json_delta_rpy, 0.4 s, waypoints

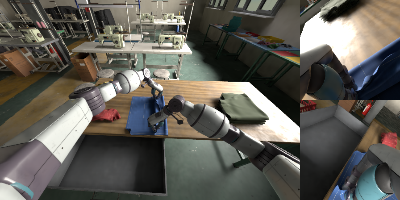R 533 -35 843, -1 0 -100, -7 100 0, 0, tips 20 50 153, 31 61 155, 8 61 154. L 848 -61 840, 1 1 -100, 3 100 1, 0, tips 22 -46 154, 30 -62 155, 11 -61 155. Base. Head 0 45. Camera 184 1 1471, 71 0 -71, 0 -100 0

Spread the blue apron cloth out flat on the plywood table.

{"right": {"position": {"x": 0.0, "y": -42.0, "z": 25.0}, "rotation": {"roll": 0.0, "pitch": -0.1, "yaw": -1.0}, "thumb": {"thumb_x": 6.5, "thumb_y": 36.0, "thumb_z": -17.3}, "index": {"index_x": -3.1, "index_y": -25.8, "index_z": -13.0}, "middle": {"middle_x": -0.6, "middle_y": -12.7, "middle_z": -6.9}}, "left": {"position": {"x": -1.0, "y": -35.1, "z": 20.2}, "rotation": {"roll": 0.0, "pitch": 0.0, "yaw": 0.6}, "thumb": {"thumb_x": 4.0, "thumb_y": -40.5, "thumb_z": -18.8}, "index": {"index_x": -2.1, "index_y": 25.9, "index_z": -12.4}, "middle": {"middle_x": -3.6, "middle_y": 12.8, "middle_z": -6.9}}}
